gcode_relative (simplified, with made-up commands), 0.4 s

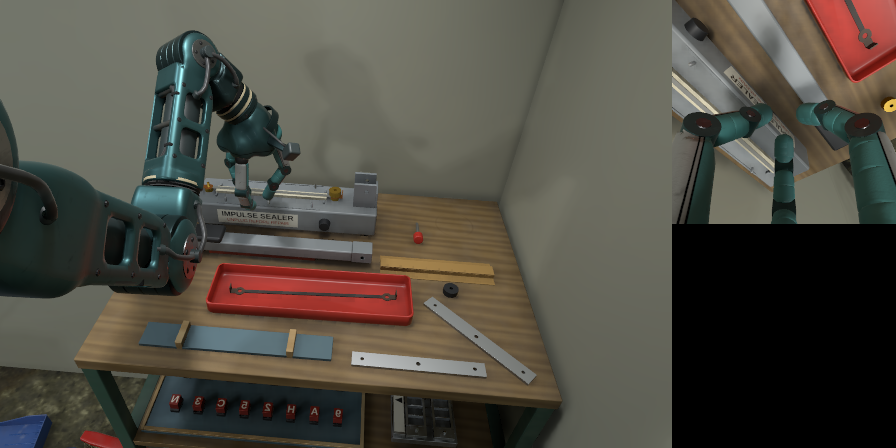R 554 -87 113, 1 0 -100, -33 94 0, 26, tips 0 -21 152, 19 11 152, -19 11 153. Base. Camera -88 -204 574, 78 -3 -63, 0 -100 4

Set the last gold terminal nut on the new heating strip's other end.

G91 G1 X-50.6 Y69.3 Z-25.8 A-0.1 B0.0 C10.0 S26.4
